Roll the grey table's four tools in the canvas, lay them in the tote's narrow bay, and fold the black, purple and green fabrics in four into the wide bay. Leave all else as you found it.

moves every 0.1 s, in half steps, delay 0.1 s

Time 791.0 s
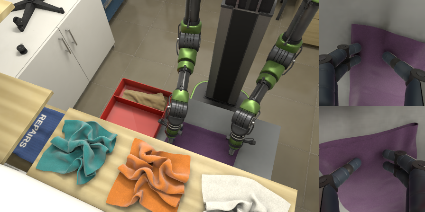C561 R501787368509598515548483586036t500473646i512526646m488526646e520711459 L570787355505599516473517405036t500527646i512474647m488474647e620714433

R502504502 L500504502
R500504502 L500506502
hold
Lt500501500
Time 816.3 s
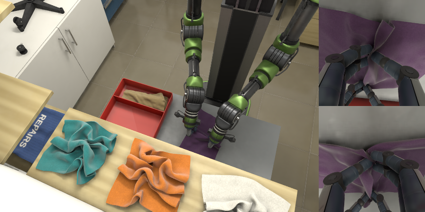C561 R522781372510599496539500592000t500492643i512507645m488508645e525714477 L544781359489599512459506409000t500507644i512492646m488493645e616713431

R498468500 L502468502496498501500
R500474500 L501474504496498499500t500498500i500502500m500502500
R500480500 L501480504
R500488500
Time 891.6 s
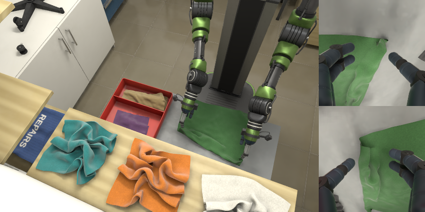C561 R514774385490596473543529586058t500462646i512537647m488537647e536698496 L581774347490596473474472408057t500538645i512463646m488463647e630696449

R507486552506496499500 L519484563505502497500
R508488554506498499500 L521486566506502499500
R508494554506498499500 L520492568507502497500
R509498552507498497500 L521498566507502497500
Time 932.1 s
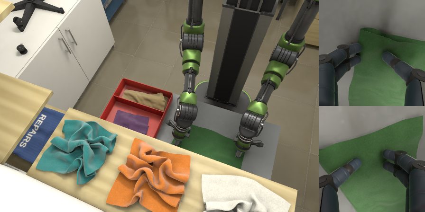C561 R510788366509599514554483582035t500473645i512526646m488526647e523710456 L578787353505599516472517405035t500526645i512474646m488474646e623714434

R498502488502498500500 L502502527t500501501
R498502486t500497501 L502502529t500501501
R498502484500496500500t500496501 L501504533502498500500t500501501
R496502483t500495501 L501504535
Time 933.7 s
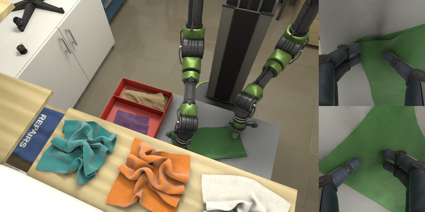C561 R510787351508599515548483586037t500472645i512526646m488526647e522703440 L575787377504599516477516404036t500528646i512474646m488474646e633714448

R520504477t500497501 L479504547
R522504477500494500500 L479504545502498500500
R521504479t500498502 L477504545502496500500
R523504479500496498500 L475504545t500501500
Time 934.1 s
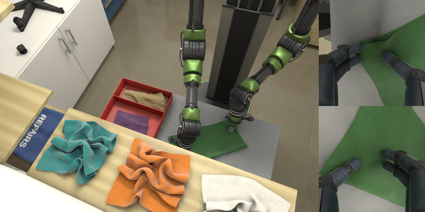C561 R513787346507599516546483587037t500472645i512526646m488526647e523700434 L572787385504599516479516404035t500526646i512474646m488474646e636714450

R527504482500496498500 L473502543
R529504484500494498500 L472502542502498500500
R530504486t500496501 L470502540502496500500
R530504486502496500500 L468502538t500501500
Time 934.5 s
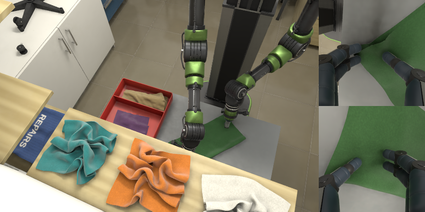C561 R517787342507599515544483588035t500473646i512526646m488526647e524697429 L567787392503599516480517403035t500527645i512474646m488474646e637714450

R530504488502496500500t500496500 L467502533
R532504491502494498500 L467502532502498500500
R531504493 L467502532
R531504493500496498500 L469502530502496500500
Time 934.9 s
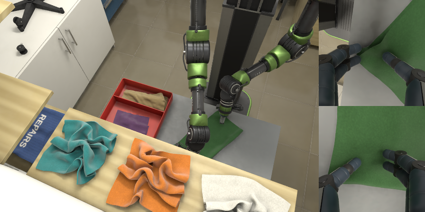C561 R522787339507599516542483589036t500472646i512526646m488526647e526693425 L562787398503599516482517403035t500527645i512474646m488474646e636714448

R531504495500496500500 L470502528
R531504496 L468502526t500501501
R531504498502496500500 L468502524502498500500
R530504500502496498500 L469502520
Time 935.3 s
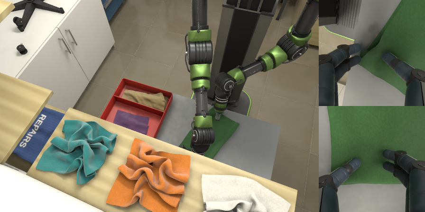C561 R527787337506599516540483590037t500472646i512526646m488526647e528691422 L556787402503599517484517403036t500527645i512474646m488474646e634714446

R528504502t500498500 L471504518502498500500
R528504504500496498500 L473504516
R526504504t500499501 L473504516500498498500
R525504506t500499501 L476504515t500502501
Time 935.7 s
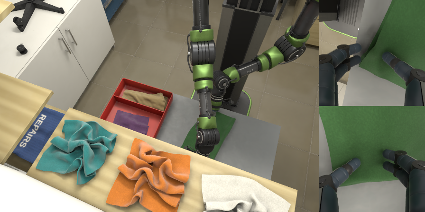C561 R532787336506599516538483591037t500472645i512526646m488526647e530689420 L551787405502599517485517403035t500527645i512474646m488474646e631714445

R523504505502498500500 L478504513502498500500
R519504507t500499501 L480504511
R513504506502498498500
Rt500500501
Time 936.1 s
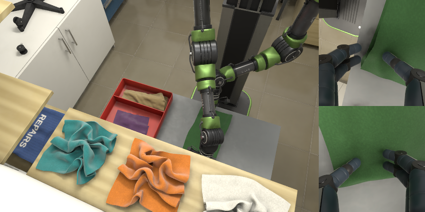C561 R535787336506599516537483591037t500472646i512526646m488526647e532688419 L547787407502599517486517402035t500527646i512474646m488474646e628714443

hold
Rt500499500
Rt500499500
R501502508 L500502502
R497492508500502500500 L506490499500508500500
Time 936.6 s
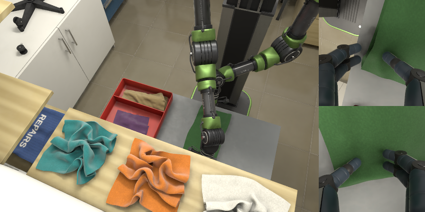C561 R536787336506599516536483592036t500473646i512526646m488526647e532688419 L546787407502599517486517402035t500527646i512474646m488474646e627714443

R489480508498506500500t500495500i500504500m500504500 L513476494498514500500t500507500i500496500m500496500
R472472514496508497500t500490500i500509500m500509500 L528470478496518501500t500511499i500491500m500491500
R456470524494508497500t500492500 L542472464495516505500t500508499
R444476534492504497500 L552480451495512507500t500504499
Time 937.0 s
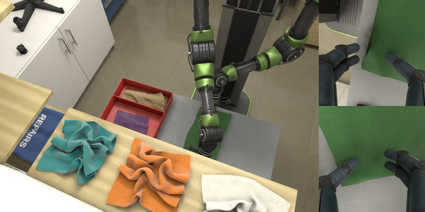C561 R533784337507599514539484591048t500466646i512531646m488531647e531693424 L549784405503599516479516404048t500535646i512469646m488469646e630714444

R442484540492502497500t500499500 L557486446495510509500
R440488540492500497500 L555490441495508509500t500499500
R439492542492500497500 L553492439495508509500
R449492547492500497500 L542494433495506507500
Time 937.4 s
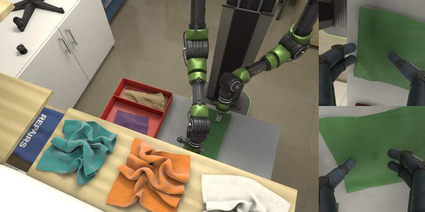C561 R523781344509599509540488591054t500464646i512535646m488535647e526702437 L558781395498599513472512405054t500536645i512466646m488466646e637714448

R461494557492500497500 L529494429495506505500
R483496562494498499500 L507496426495506503500
R502498567494496501500 L489498426495506503500
R516500569 L475500424494504501500
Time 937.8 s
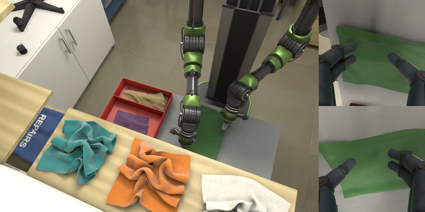C561 R517780353511599505540491591054t500464646i512535646m488535647e524708450 L562780382495599511468509406053t500536645i512466646m488466646e636714450

R524502568496496501500 L473502425494504501500
R526502569496496501500 L471500425494504501500
R525500566496496501500 L472500429
R520500556498496502500 L477500440496502501500
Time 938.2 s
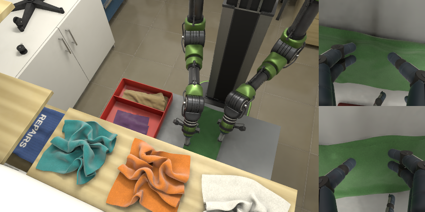C561 R521781365509600502537495593054t500464646i512535646m488535647e526712464 L557781368495599509465506407053t500536645i512466646m488466646e628714442

R516500541 L484500457496502501500
R511500524 L491498476
L498498490
R501498504
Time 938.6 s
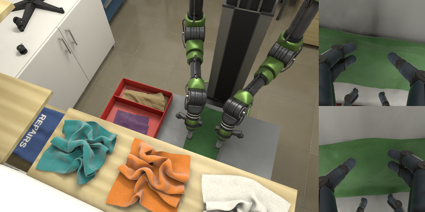C561 R524781372509600501536496593054t500464646i512535646m488535647e526714473 L554781360494600507464504407053t500536645i512466646m488466646e622714436

hold
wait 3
L499498504
hold
L501498504
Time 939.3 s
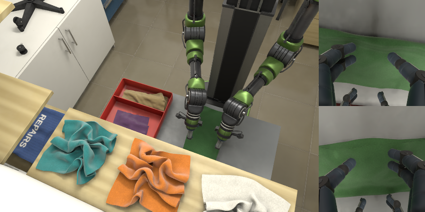C561 R524781372509600502536495593054t500464646i512535646m488535647e526714474 L554781360494600507464504407053t500536645i512466646m488466646e622714436

hold
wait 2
R502504500 L500504502
R504508501 L500508502
R506514499498500500500 L500514502
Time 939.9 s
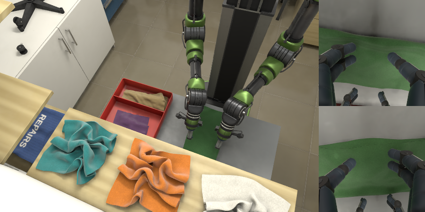C561 R524781372509600502536495593054t500464646i512535646m488535647e526714473 L554781361494600507464504407053t500536645i512466646m488466646e622714436

R508518499498500498500 L500518500502500502500
R508522499 L502522500
R506522499 L502522500
R504522501 L502524502
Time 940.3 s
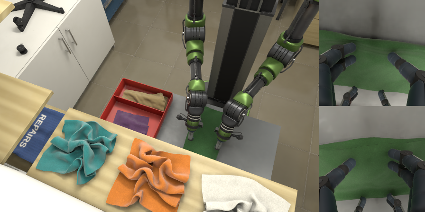C561 R525785371510600501536495593054t500464646i512535646m488535647e526714473 L554785360493599508464505407053t500536645i512466646m488466646e622714436

R502522500 L500522502
R502518502 L500518502
R502514502 L500512502
hold
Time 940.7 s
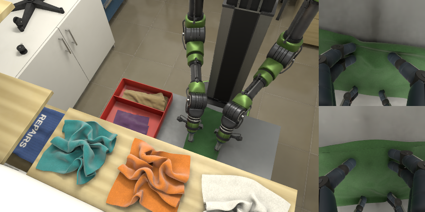C561 R525788371510600501536496593053t500464646i512535646m488535647e526714472 L554788360493599507464504407053t500535645i512466646m488466646e621714435

L502506502
Rt500499500
Lt500501501
Lt500502501
hold
Lt500501500
Rt500506499i500496499m500495499 Lt500496500i500503500m500503500
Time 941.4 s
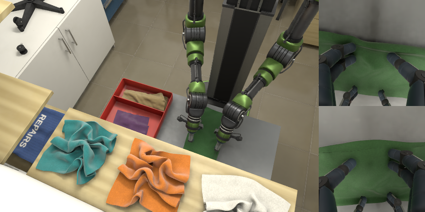C561 R525788371509600500536497593053t500464645i512535646m488535647e526714472 L554788360493600506464503407052t500535645i512466646m488466646e621714435

R502506502505500497500t500512498i500491499m500491499 L502506502504500499500t500491498i500507499m500507499
Rt500517496i500487498m500487497 Lt500485497i500511498m500511498
Rt500516497i500488498m500488498 Lt500483496i500513498m500512498
Rt500513497i500489498m500489498 L503504507504500499500t500486497i500511498m500511498
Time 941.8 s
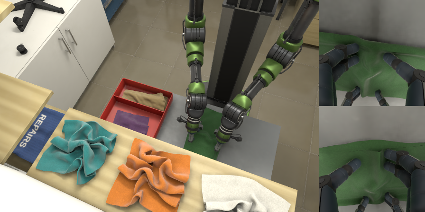C561 R525789371511599501536495593032t500476643i512526645m488525645e526714471 L554789360493599507464504407035t500525643i512473645m488473645e621714435

R499502504502500498500t500507499 Lt500490498i500510499m500509499
Rt500502501i500496501m500496501 Lt500496500i500506500
Rt500499502m500499501 L500500500502502500500t500500502i500503501m500502501
R500500502502498500500t500496502i500501501m500502501 Lt500504502i500499501m500499501
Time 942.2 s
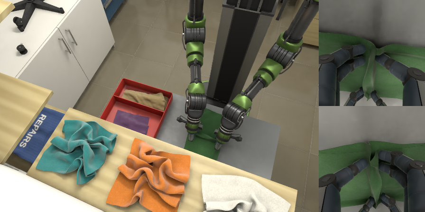C561 R525789371511599502536494593016t500484642i512519644m488518645e526714471 L554789361493599509464506407015t500514641i512482644m488483644e621714434

Rt500495503i500502502m500503501 L502500500502500498500t500506503i500498502m500496502
R500502502502500500500t500493503i500504502m500504502 L502502500502500498500t500508503i500496502m500495502
R500502502502500498500t500494503 Lt500506503m500496502
Rt500500501i500498500m500497500 L500504502502500500500t500501501i500501500m500502500
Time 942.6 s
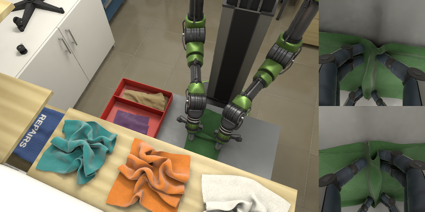C561 R525789371511599503536493593021t500483643i512520646m488521646e526713470 L554789360494599510464508407021t500517643i512480646m488479646e620713434

R500504500502500498500t500506498i500493498m500491497 L500504502t500496499i500506498m500507498
Rt500512496i500488497m500487496 L500504502504500499500t500490497i500510497m500511497
R500504502504500499500t500512496m500489497 L502504502t500489496i500511497m500511497
Ri500492498m500492498 Lt500491497i500509498m500508498
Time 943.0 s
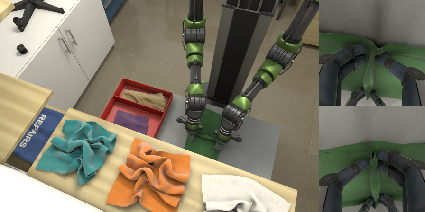C561 R525789371512599505536491593007t500489641i512513644m488513644e526713469 L554789360494599512464509407009t500512642i512485644m488486644e620713433

Rt500506499i500494499m500494499 Lt500493498i500508498m500506498
Rt500503500i500497500 Li500506499
Rt500500501i500500501m500498500 Lt500496500i500504500m500503500
Rt500498501i500501501m500499500 Lt500499500i500502500m500502500
Rt500497502i500502501m500500501 Lt500501502i500501501m500501501
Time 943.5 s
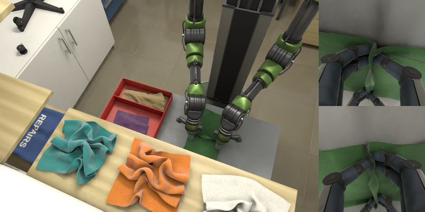C561 R525789371512599506535490593000t500493642i512509644m488510645e526713469 L554789360495599512464510407001t500508642i512489644m488490644e619713433

Rt500496503i500503502m500501501 Lt500502502i500500501m500500501
Rt500496503m500501501 Lt500503502i500499501m500499501
Ri500503502
Rt500496502 Li500498501
Rt500497501i500501501m500499500 Li500499501
Rt500501500i500498500m500497499 Lt500499500i500502500m500502499
Rt500504499i500496499m500494498 Lt500496499i500504499m500505499
Ri500495499m500494498
Rt500504499 Lt500496499i500504499m500504499
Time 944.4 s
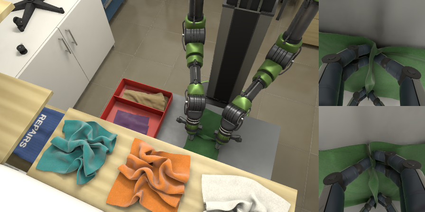C561 R525789371512599506535490593000t500493643i512509645m488510646e526713469 L554789360495599512464510407002t500509643i512489645m488490645e619713433

Ri500496499m500495498 Lt500495499i500505499m500504499
Lt500495498
Rt500504498m500494498
Lt500495498m500505498
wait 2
R502494502 L502494502
R502484502498500502500 L502484502498500502500
R502470502496500501500 L502470502
R500458502494500501500 L502458502495500503500t500495498i500505498
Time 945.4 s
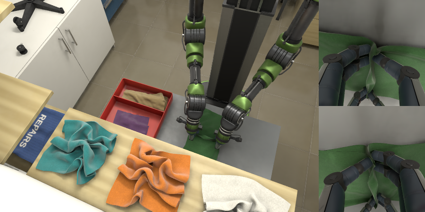C561 R525788371512599506535490593000t500493643i512508645m488508645e526713469 L554788360495599512464509407000t500508643i512490645m488491645e620713433

R500452502494500501500 L502452502495500503500
R500450502 L502450502495500503500
R502452502496500501500 L502450502496500501500
R500452500 L500452500
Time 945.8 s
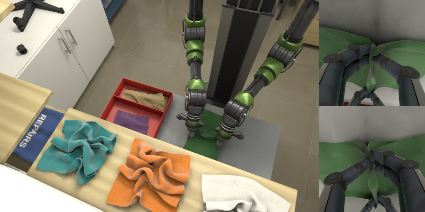C561 R525780371511599502536494593000t500493643i512508645m488508645e526714472 L554780361493599510464506407000t500507643i512491645m488491645e622714436

R500452502 L500452502498500500500
R500450502498500500500 L500452502498500502500
R502452502498502500500 L502452502
R502452502 L502452502
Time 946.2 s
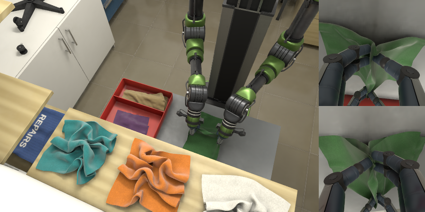C561 R525772371511599501536495593000t500493643i512508645m488508645e526714474 L554772360492599508464504407000t500507643i512491645m488491645e623714437

R502452502498500502500 L502452502498500500500
R500452502 L502452502
R500452502498500502500 L502452502498498500500
R500452502 L500452500
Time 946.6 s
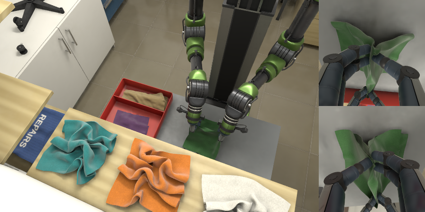C561 R525763371510599499536497593000t500493643i512508645m488508645e526714475 L554763361492599507464503407000t500507643i512491645m488491645e623714437

R502452502 L500452500498500502500
R502452502498500500500 L502452502
R500452502 L502452502
R500452502 L502452502498500500500
